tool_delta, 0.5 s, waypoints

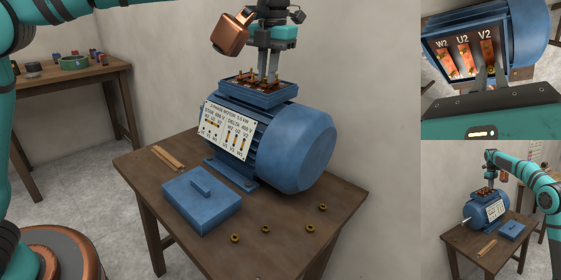R 142 176 603, 0 100 0, 68 0 -73, 18. Base. Camera 489, -1 52 86, 100 1 0

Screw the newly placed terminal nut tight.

R499500500501500386515 B500500500
